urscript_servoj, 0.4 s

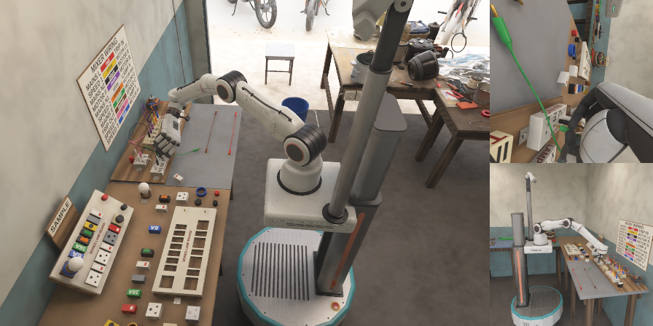R joints 37 70 56 -91 -112 18, 703 -199 75, 65 47 -60, -59 81 0, 0, tips 25 53 155, 27 78 157, 9 64 89, -15 61 79, -31 59 72. Torso joints 584. Base. Camera 186 869 1132, 7 -70 -71, -100 -9 0
servoj([0.6385, 1.2197, 0.9716, -1.5928, -1.9535, 0.3126])
rq_move(255)
set_thumb([0.025, 0.053, 0.155])
set_index([0.027, 0.078, 0.157])
set_middle([0.009, 0.064, 0.089])
set_ring([-0.015, 0.061, 0.079])
set_little([-0.031, 0.059, 0.072])
set_torso([0.584])
set_base([0.000, 0.000, 0.0000])

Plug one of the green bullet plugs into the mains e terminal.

servoj([0.6336, 1.2249, 0.9639, -1.5907, -1.9497, 0.3152])
rq_move(254)
set_thumb([0.025, 0.060, 0.151])
set_index([0.027, 0.071, 0.153])
set_little([-0.031, 0.059, 0.073])
set_base([0.000, 0.000, 0.0004])
